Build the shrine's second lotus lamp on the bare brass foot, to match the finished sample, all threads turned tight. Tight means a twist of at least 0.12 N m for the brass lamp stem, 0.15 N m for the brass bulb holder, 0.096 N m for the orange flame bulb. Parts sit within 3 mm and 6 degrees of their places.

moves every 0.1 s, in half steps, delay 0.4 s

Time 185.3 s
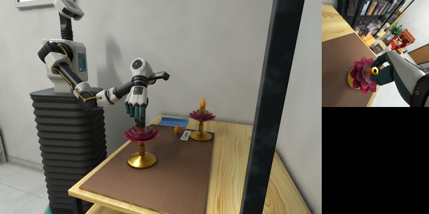C515 R483558410500600500495500400019t514530625i524562626m506564625r490543556l478542551e418548461

R496496500500394500500t499495500i500505500m500505500
R498496502500388500500t500493499i499509499m500506500r500498504l500498504
R500496504500388500500t500495499i500506499r500499504l500499503
R500496504500388498500t501498500i500503500r500498507l501498506
R498494506500386498500l501499502
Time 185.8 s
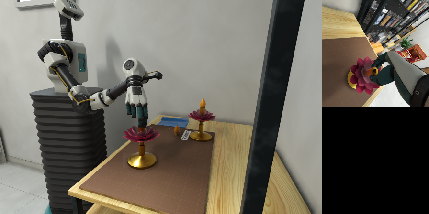C515 R482558410499600500549500413027t514525625i524567626m506569625r490543556l478542551e408553453

R496494506502386498500r500500504l500500502
R498494506502388498500r500500502l500500502
R498494504502390498500r500500502
R500494504502390498500
R500494502502390498500r500500502l500500502
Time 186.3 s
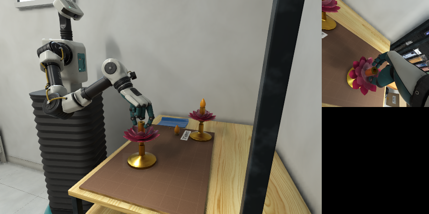C515 R482558410499600499597501478035t515522625i524572626m506572625r490541563l478540556e390547431

R500494502502392498500
R500494504502400498500
R500494506502428498500l501500501
R498494506500464500500
hold
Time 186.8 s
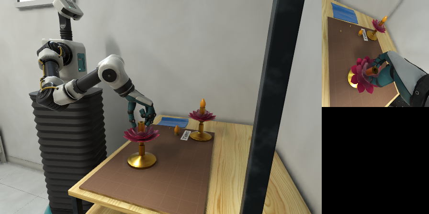C515 R482558409500600499572501569034t515522625i524571626m506572625r490541566l478540559e399535427

hold
hold
Rt500511500i500494500m500491500
Rm500489500
Rt500506500i500494500m500493500
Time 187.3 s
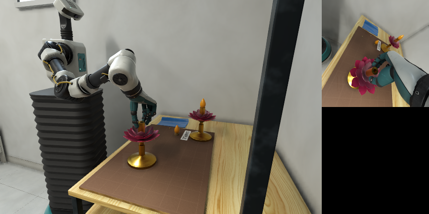C515 R482558410500600500554500584034t515522625i524571626m506572625r490541566l479540560e409530431

Ri500494500m500500499
Rt500505498i500498499m500498498
Rt501510497i499497498m500495498r500500498l500500498
Rt501511497r500500497
Ri499496499l501500497
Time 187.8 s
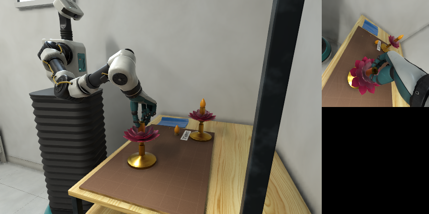C515 R482558410500600500554500584021t515528625i524564626m506565625r490541566l479540560e409530431

R498496504500514498500r500500497
R498496502500550500500r500500497l501500498
R496496502500582500500l500500498
R496496504500600500500r500500497l500500498
R498496504500604498500t501511497i499495499m500494498l500500498
R500496504500606498500t501512497r500500497l500501498
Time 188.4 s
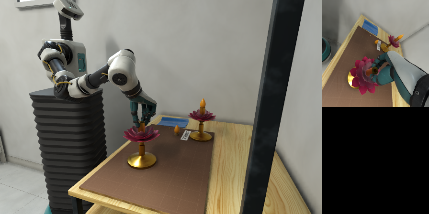C515 R483558410500600500559500581020t515530624i524565625m506564625r490541563l479540557e405532429

R500496504500608500500m500493498l500501498
R500496504500612500500r500501497l500501498
R500496504500612500500l500501498
R500496502498612500500
R500496502500612500500
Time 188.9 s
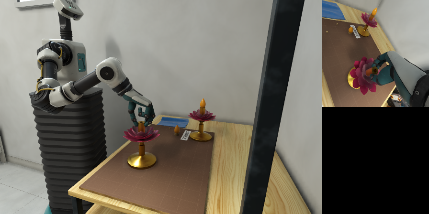C515 R482558410500600500599500510019t515530624i524565625m507564625r490540559l479540553e388543427

R500496502500614502500m499494498r499501499
R500498502500612502500
R500498502498612504500
R498496502498604504500
R498496502498572502500
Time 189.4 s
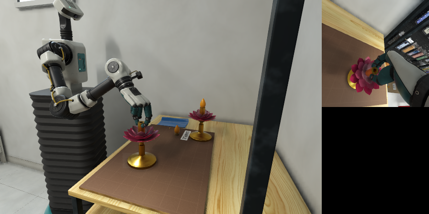C515 R482558410501600501560500420019t515529625i524564625m506564625r490541556l478541551e403554448

hold
Rt501512497i500497499m500496498r500501500
Rt501513497m500495498
Rt501514496i500496499
R498496502502496502500t501507498i499498499m500497499
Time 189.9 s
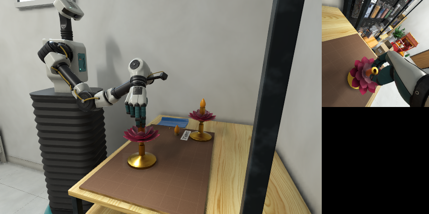C515 R483558410500600499496499400019t515529625i523564625m506563625r490542556l478541551e417548461

R498496502502490502500t500500499i499500500m500500501r500499500
R498496502500468502500t500498500i500502500m500502500
R498496502500432500500t500496500i500504500m500504500
R496496502500404500500t500493500i500508500m500508499r500499502l500499501
R496496502500392500500t500494500i500506500r500499504l501497503
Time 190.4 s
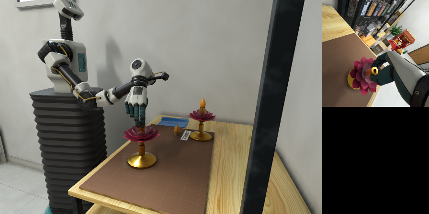C515 R483558410500600500496500400020t515529625i524564625m506564625r490543556l478541551e417548460

R496496502500390500500t500497500m500504500l500498505
R498496504502390500500r500499506l500499503
R498496504502388500500t500501500l500500502
R500496504502390500500r500500504l501500502
R498496504502390498500r500500502
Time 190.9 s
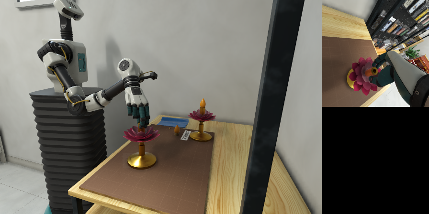C515 R482558410499600499557500418035t515521625i524571625m506571625r490541559l478539553e402554447

R498496504502390498500r500500502
R498496502502390498500l500500502
R500494502504390500500
R500494502504392500500l500500502
R500494504502394500500
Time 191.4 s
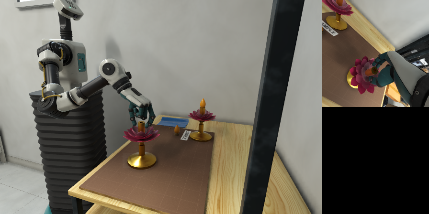C515 R482559410499600499600501496034t515522625i524572625m506572625r490540565l479539557e389543427

R500496504500412498500
R498494506500446498500
hold
hold
hold
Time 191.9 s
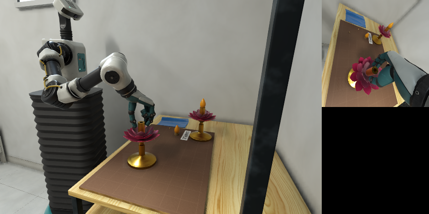C515 R482558409500600500566501575034t515522625i524572625m506572625r490540566l479539559e406532429

Rt500504500i500497500m500496500
Rt500506500i500493500m500494500
Rt501506499i500498500m500498499r500500499l500500499
Rt500505500i500495500m500495500r500500501l501500500
R498496502t500504500i500495500m500495500
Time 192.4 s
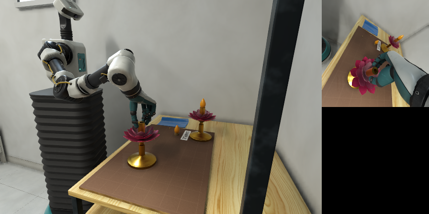C515 R482558410500600500554500584034t515522625i524572625m506572625r490540566l479539559e408530430

Ri500495500m500496500r500500501l500500501
Rt500501500i500499500m501500500
Rt500505498i499498499m500499499r500500499l500500499
Rt501509497i499496498m500496498r500500497l501500497
Rt501511497i499494498m500494498
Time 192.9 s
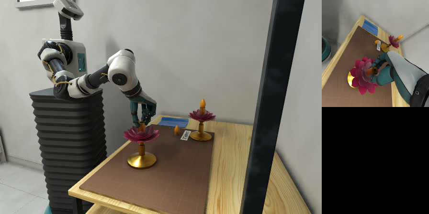C515 R483558410500600500554500584021t515529625i524565626m506565626r490540566l479539559e409530431

R498496502500502500500m500495498r500500497l501500497
R498496502500532500500r500500497l501500497
R496496502500568500500t500508498m500496499r500500497
R494496504500594500500t500506498i499496499m500498499r500500497l500500498
R496496504500602500500t501507498i499495499m500497499r500500497l500500498
R498496504500606498500t502509498i499494499m500495499
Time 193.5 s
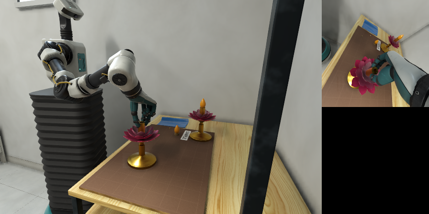C515 R483558410500600500559500580019t515530624i524565625m506564625r490540563l479539556e407531430

R500496504500610498500m500495498r500501497l500501498
R500496504500612498500
R500498504500612500500
R500498504500610500500t502510497r499501499l500501499
R500496504500612500500
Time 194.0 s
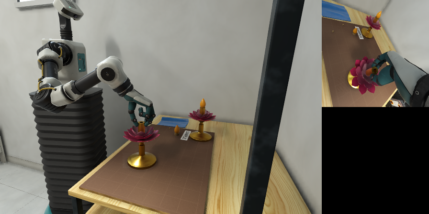C515 R482558410500600500600500510019t515531624i524565626m507564625r490540559l479539553e388542426

R500496502500612502500
R500496502500612502500r500502499l500501499
R500496502498612502500
R500498502498612502500
R500496502498590502500
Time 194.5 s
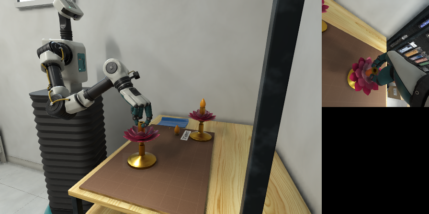C515 R482558410501600501567500426019t515530624i524564625m507563624r490541557l478541551e400554446

R498496502500550502500
R498496502500516502500t504512497m499497499
hold
hold
R500496502500494502500t502509498i499497499m500498500
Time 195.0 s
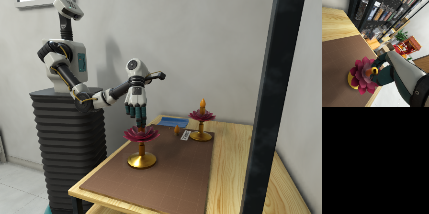C515 R483558410501600500498500400019t514529624i524564625m507563624r490543556l478542550e417549460

R500496502500482502500t500503500i500499500m501500500
R498496502502448502500t500499500i500501500m500501500
R498498502502416500500t500497500i500503500m500504500
R496498502500396500500t500495500i500505500m500505500
R496496502500390500500t499494500i500506500m500508500r500500503l500499503
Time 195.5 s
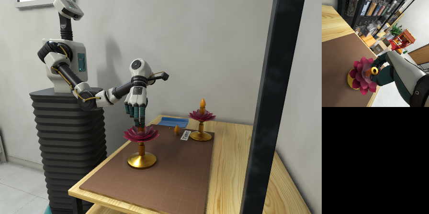C515 R483558410500600499497499400019t515529624i524564625m506563625r490543556l478542550e417549460

R498496502500390500500m500505501r500499504
R498496504500388500500t500498500r500498507l501498506
R498496504502390500500r500499504l500499503
R498496504502390500500r500501504
R498496502502392500500r500500502l500500502
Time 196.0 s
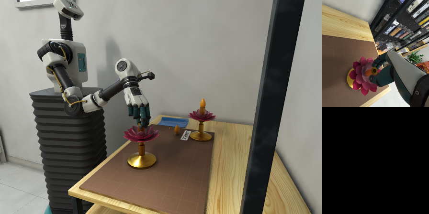C515 R482558410500600499571500430033t515522624i524571626m506571625r490542558l478541553e400553445

R498496502502392500500r500500502
R500494502502392498500
R500494502504390498500r500499501l500500502
R500496500502394500500r500499501
R500496502502400500500l501500501
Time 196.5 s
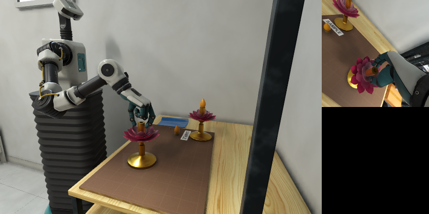C515 R482559410499600499600501505034t515522624i524571626m506571626r490541564l478540557e389542426

R500494504500428500500r500500501l501500501
R498494506
R494494504500492500500
R494496502
hold
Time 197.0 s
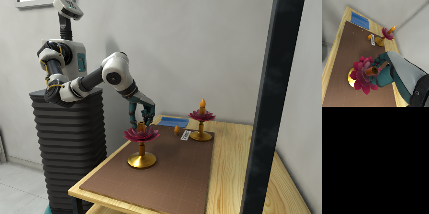C515 R483559410500600500557500582034t515522624i524571626m506571626r490540566l479540559e408530430

hold
Rt500510500i500490500m500490500
Rt500504499i500498499m500498499
Rt500502500i500497500m500497500
Rt500504500i500494500m500495500
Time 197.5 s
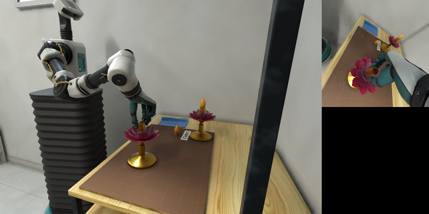C515 R482558410500600500554500584034t515522624i524571626m506571626r490541566l479540560e409530431

Rt500503500i500496500m500496500
Rt500504500i500494500m500494500
Ri499497499m500498499
Rt501507498i499495498m500496498r500500499l500500499
Rt501511497i499493498m500495497r500500497l500500497
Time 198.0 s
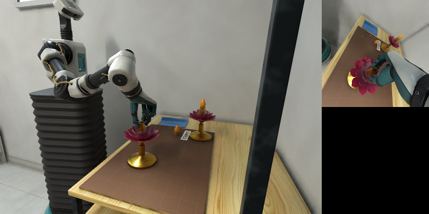C515 R483558410500600500554500584021t515529625i524564626m506564626r490541566l479540560e409530431

Rt501512496i499493498m500494497
R496496500498514500500t501511497m500494498r500500497
R496496500498548500500r500500497l501501498
R496496502498582500500l501501498
R496496502500600500500r500500497l501501498
R496496502500606498500r500500497l500500498
